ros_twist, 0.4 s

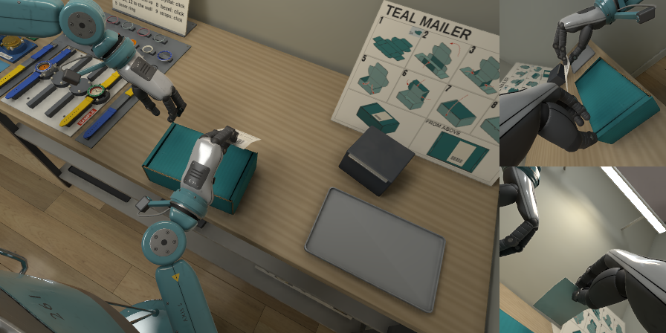R 487 -67 166, 88 -3 -48, 48 -1 88, 0, tips 15 42 124, 21 53 125, 4 54 125. L 515 106 127, 8 1 -100, -14 99 0, 22, tips 15 -28 125, 21 -65 125, 4 -65 125. Base. Camera 184 -244 652, 48 20 -86, 43 -90 4

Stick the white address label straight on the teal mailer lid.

right_twist: {linear: {x: -0.072, y: 0.131, z: -0.003}, angular: {x: 0.02, y: -0.02, z: 0.18}}
right_gripper: {position: 0.000}
right_thumb: {thumb_x: 0.000, thumb_y: 0.000, thumb_z: 0.000}
right_index: {index_x: 0.000, index_y: 0.000, index_z: 0.000}
right_middle: {middle_x: 0.000, middle_y: 0.000, middle_z: 0.000}
left_twist: {linear: {x: 0.000, y: 0.000, z: 0.000}, angular: {x: 0.00, y: 0.00, z: 0.00}}
left_gripper: {position: 0.021}
left_thumb: {thumb_x: 0.000, thumb_y: 0.000, thumb_z: 0.000}
left_index: {index_x: 0.000, index_y: 0.000, index_z: 0.000}
left_middle: {middle_x: 0.000, middle_y: 0.000, middle_z: 0.000}
cmd_vel: {linear: {x: 0.000, y: 0.000}, angular: {z: 0.000}}
